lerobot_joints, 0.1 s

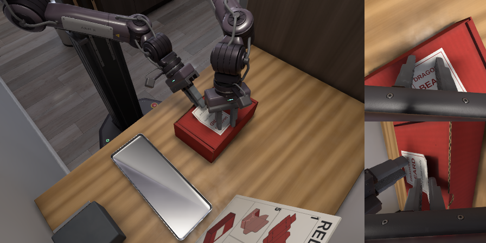R joints -8 -5 -46 77 41 -21 92, 462 40 899, 79 5 -61, -61 -5 -79, 10. L joints 30 6 -34 59 -42 -60 40, 560 44 892, 21 -11 -97, -52 -86 -1, 30. Torso joints 933. Base. Camera 743 -278 1448, -42 36 -84, 69 72 -4
{"right_j1.pos": -7.6, "right_j2.pos": -5.5, "right_j3.pos": -46.1, "right_j4.pos": 77.3, "right_j5.pos": 41.5, "right_j6.pos": -21.0, "right_j7.pos": 92.3, "right_grip.pos": 9, "left_j1.pos": 29.6, "left_j2.pos": 5.8, "left_j3.pos": -34.0, "left_j4.pos": 58.5, "left_j5.pos": -42.0, "left_j6.pos": -59.5, "left_j7.pos": 40.1, "left_grip.pos": 27, "t1.pos": 932.6, "forward.pos": 0.0, "left.pos": 0.0, "turn_left.pos": 0.0}

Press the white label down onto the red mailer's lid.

{"right_j1.pos": -8.5, "right_j2.pos": -5.1, "right_j3.pos": -46.5, "right_j4.pos": 79.0, "right_j5.pos": 42.2, "right_j6.pos": -21.5, "right_j7.pos": 91.5, "right_grip.pos": 9, "left_j1.pos": 29.7, "left_j2.pos": 5.8, "left_j3.pos": -34.2, "left_j4.pos": 57.6, "left_j5.pos": -41.7, "left_j6.pos": -58.7, "left_j7.pos": 39.7, "left_grip.pos": 27, "t1.pos": 932.2, "forward.pos": 0.2, "left.pos": -0.1, "turn_left.pos": 0.0}
